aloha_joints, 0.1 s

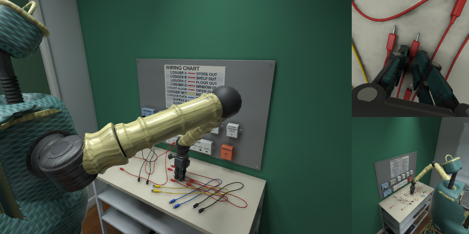R joints 111 38 36 109 -81 -41 -32, 677 -204 21, 0 12 -99, 100 0 0, 21. Torso joints 709. Camera -180 -747 766, 79 52 -34, 54 -84 -2
[1.929, 0.657, 0.628, 1.902, -1.409, -0.709, -0.559, 0.19, 0.709]

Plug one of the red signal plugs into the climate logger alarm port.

[1.927, 0.656, 0.628, 1.901, -1.410, -0.707, -0.560, 0.00, 0.709]
